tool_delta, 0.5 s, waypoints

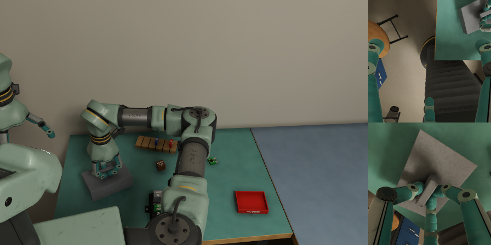R -203 820 682, 0 100 0, 50 -1 -86, 10, tips 0 -18 146, 8 7 144, -8 7 144. L -385 609 579, 0 100 0, 79 0 61, 142, tips 0 82 147, 71 -41 147, -71 -41 147. Camera 903, 4 66 75, 100 -6 0

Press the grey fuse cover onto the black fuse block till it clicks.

R551561445503501516490t500513494i497492497m506489495 L500500500
